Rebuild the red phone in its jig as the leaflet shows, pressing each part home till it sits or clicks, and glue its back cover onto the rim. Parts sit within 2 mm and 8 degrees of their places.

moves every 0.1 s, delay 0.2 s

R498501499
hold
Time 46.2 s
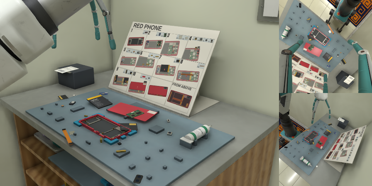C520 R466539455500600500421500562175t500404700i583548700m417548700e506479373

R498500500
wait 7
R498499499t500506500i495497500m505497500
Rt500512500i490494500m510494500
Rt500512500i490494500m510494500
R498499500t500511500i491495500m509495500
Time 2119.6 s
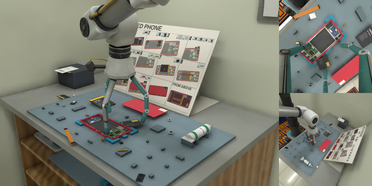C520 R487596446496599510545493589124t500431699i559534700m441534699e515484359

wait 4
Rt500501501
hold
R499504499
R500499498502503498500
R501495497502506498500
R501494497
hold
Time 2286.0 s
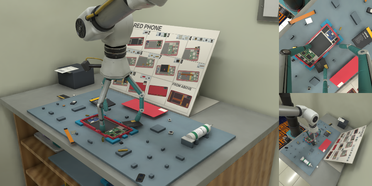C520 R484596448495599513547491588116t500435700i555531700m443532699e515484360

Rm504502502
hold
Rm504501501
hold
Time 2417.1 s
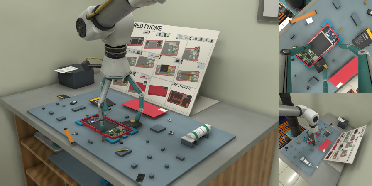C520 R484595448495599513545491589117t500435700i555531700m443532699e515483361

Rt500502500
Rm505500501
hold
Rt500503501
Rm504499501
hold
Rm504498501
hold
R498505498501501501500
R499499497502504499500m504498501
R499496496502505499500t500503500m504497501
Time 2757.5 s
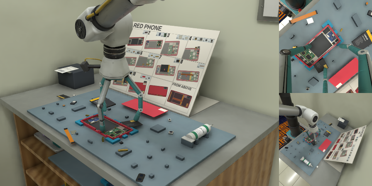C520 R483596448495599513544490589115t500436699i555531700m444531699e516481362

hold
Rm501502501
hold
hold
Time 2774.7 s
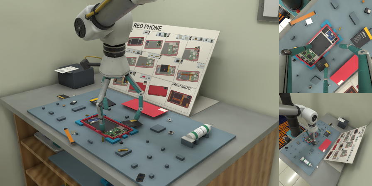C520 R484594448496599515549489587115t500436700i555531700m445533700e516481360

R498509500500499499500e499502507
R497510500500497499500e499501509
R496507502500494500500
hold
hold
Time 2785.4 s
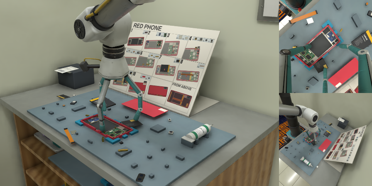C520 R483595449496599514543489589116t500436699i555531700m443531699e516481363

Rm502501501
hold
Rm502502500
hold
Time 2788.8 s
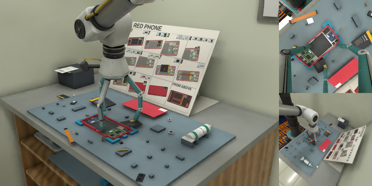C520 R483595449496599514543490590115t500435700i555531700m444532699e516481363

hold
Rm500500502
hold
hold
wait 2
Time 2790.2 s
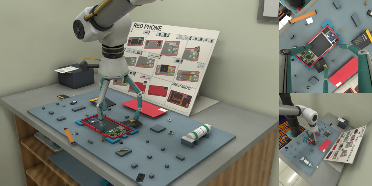C520 R484595448497599514545489588114t500437699i555531700m445532700e516481362

R498500500
hold
hold
R498505500
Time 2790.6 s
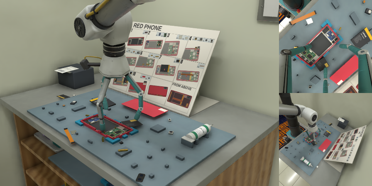C520 R484594448496599515548489587114t500437700i555531700m445532700e516481360

R498509500501500499500e499502505
R497510500501497500500
R496508501500494500500
hold
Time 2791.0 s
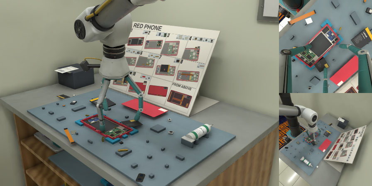C520 R484595448497599515548489587115t500436700i555531700m445532700e516481361

hold
hold
hold
hold
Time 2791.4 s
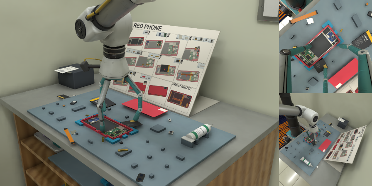C520 R483596449495599513543490590115t500436699i555531700m444532699e516480363

Rt500499500
hold
hold
hold
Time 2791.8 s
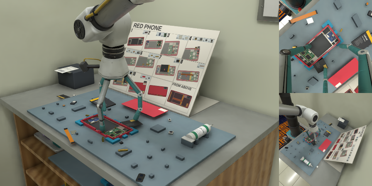C520 R483595449496599514543489590115t500436699i555531700m445531699e516480363

Rt500500501m500501501
hold
hold
Rt500501500
Rm500501502
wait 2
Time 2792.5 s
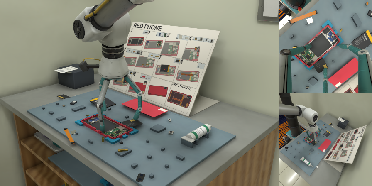C520 R483595449497599514543489589115t500436700i555531700m445532699e516480363

Rm499502501
R499506499
R500502498501502502500
R501497497501505502500
R501496497501505501500
R500496498
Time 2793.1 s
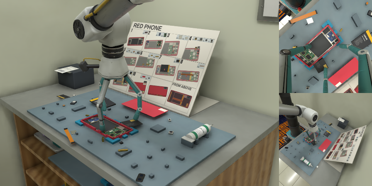C520 R483595448497599514544489589114t500436699i555531700m446532700e516480363

Rm499499499
Rm500499499
hold
hold
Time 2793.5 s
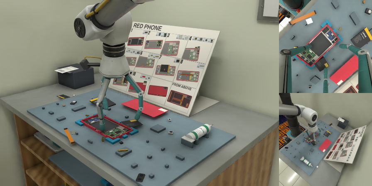C520 R484594448496599515548489587115t500436700i555531700m444533700e516480361

R498505499
R498509499
R497511500500497500500
R496508501500494500500
R496507501m501500500
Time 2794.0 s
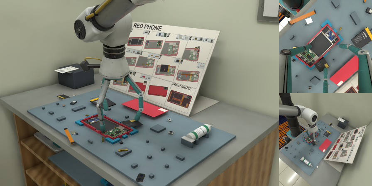C520 R484595448496599515548489587115t500436700i555531700m444532700e516481361

Rt500499500
hold
hold
Rt500500501
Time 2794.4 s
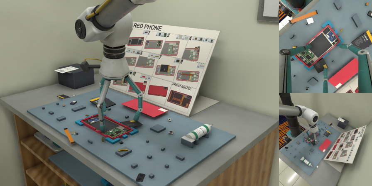C520 R483596449495599513543490590115t500436699i555531700m444532699e516481363

hold
hold
hold
hold
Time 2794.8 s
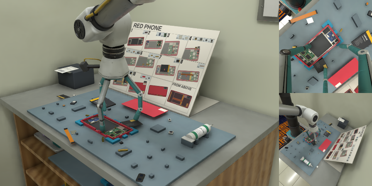C520 R483595449496599514543489590116t500435699i555531700m444532699e516481363

R498507498t500501500
hold
Rm501501502
Rt500502501
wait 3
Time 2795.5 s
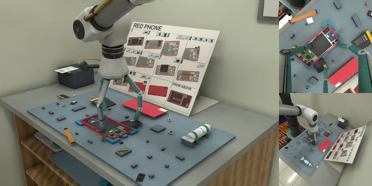C520 R483595449497599514543489589115t500435700i555531700m444532700e516481363

hold
R498506499
R500502498501503502500t500502500
R501497497501505502500
R501496497501505502500
Rm499499500
Rt500499500m499499499
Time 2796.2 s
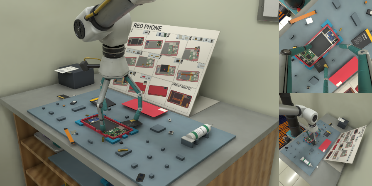C520 R484595448496599514546489588114t500437700i555531700m446533701e516481362

hold
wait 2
R498505499500500499500
R497509500
R496510500500497499500
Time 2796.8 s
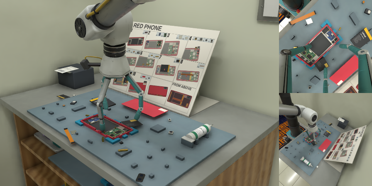C520 R484594448496599515548489587114t500436700i555531700m445532700e516480360

R496507502500494500500
R496507501
Rt500499500
hold
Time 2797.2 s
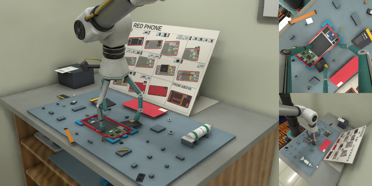C520 R483595448496599514545489588115t500436699i555531700m444532700e516481362

hold
hold
hold
hold
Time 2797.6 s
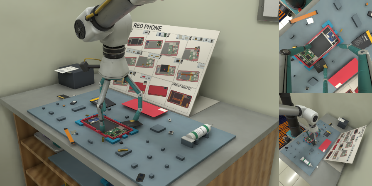C520 R483596449496599514543489590115t500436699i555531700m444532699e516481362

Rt500501501
hold
hold
Rm500501501
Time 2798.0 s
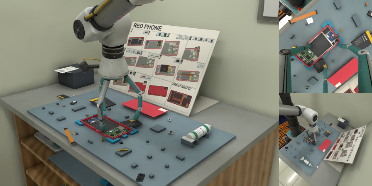C520 R483595449497599514543489590115t500435699i555531700m444532699e516481362

hold
hold
Rt500502500
Rm500501502
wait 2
R499506499
R500502498501503501500
R501497497501505501500e502495497
R501496497501505501500
Rm499500500
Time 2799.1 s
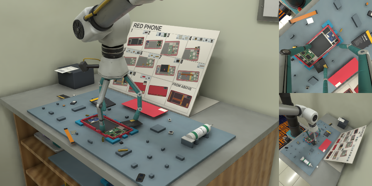C520 R483595449497599514544489589115t500436699i555531700m445532700e516481362

R499498499500501501500t500499500m500500499
Rm500499499
hold
hold
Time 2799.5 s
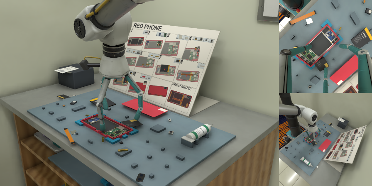C520 R484594448497599515548489587114t500437700i555531700m445533700e516480361

R498505499
R497509499501500499500
R496510500500497499500
R496507501500495500500
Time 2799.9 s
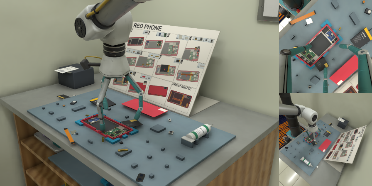C520 R484594448496599515548489587115t500436700i555531700m445532700e516480361

R496507501500495500500
hold
R498506499
hold
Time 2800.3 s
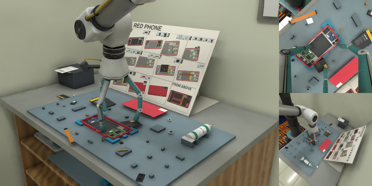C520 R483596448495599514544490589115t500436699i555531700m444532699e516480363

hold
hold
hold
hold
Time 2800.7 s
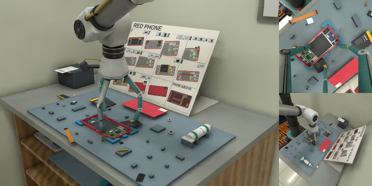C520 R483596449496599514543489589115t500436699i555531700m444532699e516480363

Rm501501501
Rt500501501
hold
hold
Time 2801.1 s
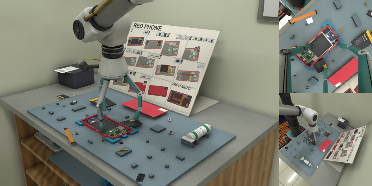C520 R483595449497599514544489589115t500435700i555531700m444532699e516480363

Rm501501501
hold
Rt500501500
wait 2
R499506499
R500501498501502502500
R501496497501505502500
R501495497t500501500m501501501
R500496498
R498498499500501500500m499499500
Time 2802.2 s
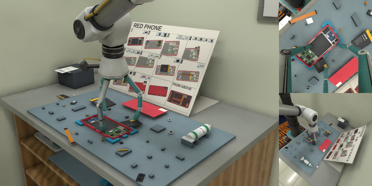C520 R483595448496599514546489588114t500436700i555531700m446533700e516480362

Rt500499500
hold
hold
R498505499
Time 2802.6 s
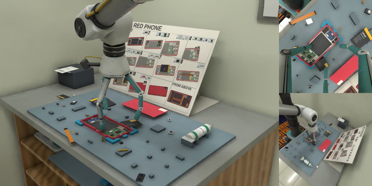C520 R484594448496599515548489587114t500437700i555531700m445532700e516480361

R498509499501499499500
R497511500500497499500
R496508501500494500500
hold
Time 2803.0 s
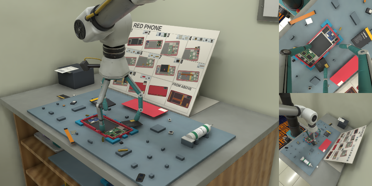C520 R484595448496599515548488587115t500436699i555531700m445532700e516481361

Rm501500499
hold
Rm501500500
hold
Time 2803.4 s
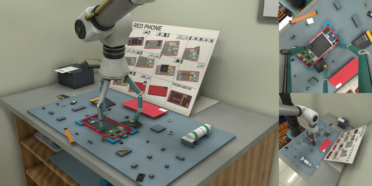C520 R483596448495599514543490590116t500436699i555531700m444532699e516480363

R499506499
Rm502500501
Rt500501501
hold
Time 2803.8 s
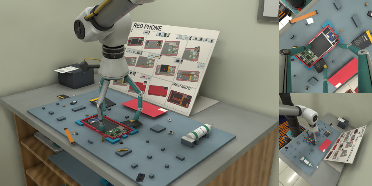C520 R483595449496599514543489589116t500435699i555531700m444532699e516481363

Rm502501502
hold
Rt500502500
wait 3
Rt500503500
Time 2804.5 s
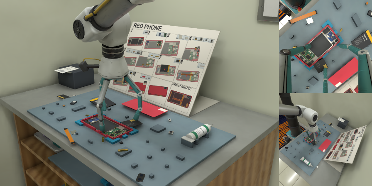C520 R483595448497599514544489589115t500435699i555531700m444532699e516481363

hold
R499506499t500503501
R500501498501502501500
R501496498501505501500
R501496498m501501501
R500496498t500500499
R498498498500501501500t500498499m499500499
Rm499499499
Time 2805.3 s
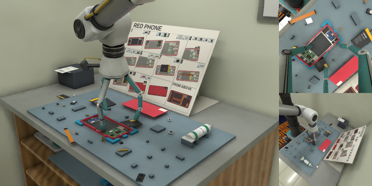C520 R484595448497599515547489587113t500438700i555531700m446533700e516481361

R498500500
hold
R499503500
R498507500501500499500
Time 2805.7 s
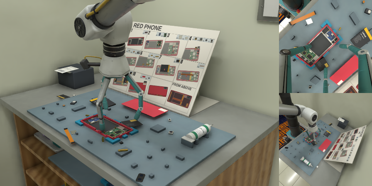C520 R484594448496599515548489587115t500436699i555531700m445532700e516480361

R497510500501498499500
R496509500500495500500
R496507501500494500500
hold
